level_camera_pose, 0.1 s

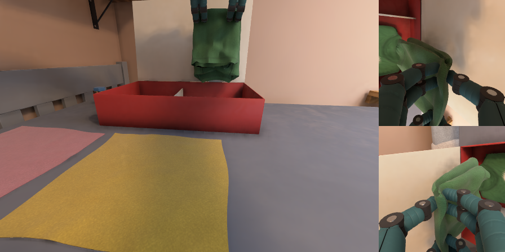R 126 -116 556, 3 77 63, -15 63 -76, 2, tips 0 -11 144, 12 8 144, -12 9 145. L 33 -118 574, 14 77 63, 6 -64 77, 4, tips 0 11 144, 12 -10 144, -12 -10 145. Base. Head 8 22. Camera 966, 0 37 93, 100 0 0
R532471389503577563485563424002t500500500i500500500m500500500 L508471393514577563506436577004t500500500i500500500m500500500 B500500500 E500500

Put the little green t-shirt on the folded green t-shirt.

R531473391503577564485563424000t500519490i500488495m500487494 L508473395514576563506436577000t500481490i500512494m500514494
